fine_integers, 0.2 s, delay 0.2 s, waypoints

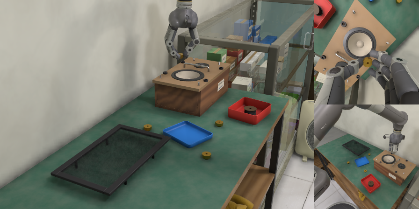R 666 -317 210, 5 2 -100, 94 35 5, 24, tips 0 -21 175, 30 17 177, 0 26 179, -30 17 177. Base. Camera 378 1218 683, 22 -88 -41, -97 -24 -1
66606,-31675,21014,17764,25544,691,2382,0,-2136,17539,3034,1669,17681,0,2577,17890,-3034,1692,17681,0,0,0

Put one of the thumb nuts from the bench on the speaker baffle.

64893,-41374,21014,11426,28989,805,917,0,-1490,17294,3034,1742,17651,0,1489,17590,-3034,1764,17651,-31,-1,-2
